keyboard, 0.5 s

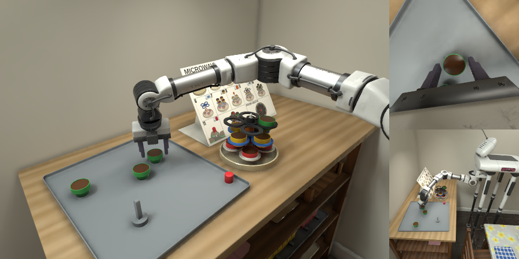R -148 442 713, -5 96 26, 98 0 18, 65. Base. Camera 482, -2 46 89, 100 4 0

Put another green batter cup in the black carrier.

> d2 r9 x19
